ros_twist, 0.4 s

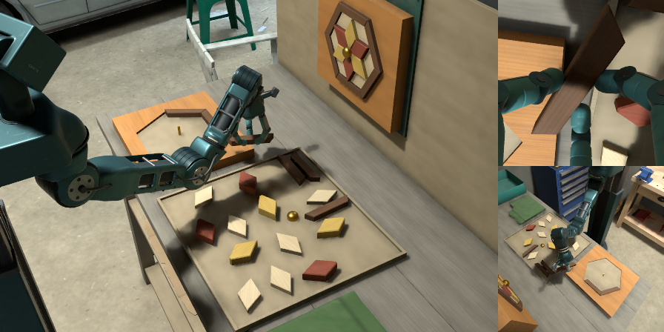R 599 226 91, 0 0 -100, -37 -93 -1, 29, tips 0 -25 152, 19 11 151, -19 11 151. Base. Camera 43 -1060 1098, 31 72 -62, 90 -43 -6

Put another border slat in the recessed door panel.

twist: {linear: {x: -0.136, y: 0.248, z: -0.001}, angular: {x: -0.01, y: -0.01, z: 0.77}}
gripper: {position: 0.014}
thumb: {thumb_x: 0.000, thumb_y: 0.000, thumb_z: 0.000}
index: {index_x: 0.000, index_y: 0.000, index_z: 0.000}
middle: {middle_x: 0.000, middle_y: 0.000, middle_z: 0.000}
cmd_vel: {linear: {x: 0.000, y: 0.000}, angular: {z: 0.000}}
